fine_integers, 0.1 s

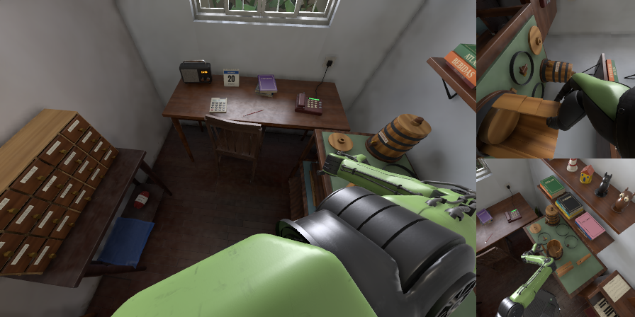R 189 -642 1009, -65 -50 -57, 59 -80 3, 20, tips 15 23 124, 15 71 125, 6 45 63, -10 43 56. Base. Camera 114 -29 1631, 50 -22 -84, -41 -91 0
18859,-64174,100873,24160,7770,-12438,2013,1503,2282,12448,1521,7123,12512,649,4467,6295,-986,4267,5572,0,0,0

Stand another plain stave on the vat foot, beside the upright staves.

17524,-64593,100790,24144,7322,-12929,528,1599,4026,12045,1726,5442,12112,647,4470,6333,-987,4270,5565,3,0,-1
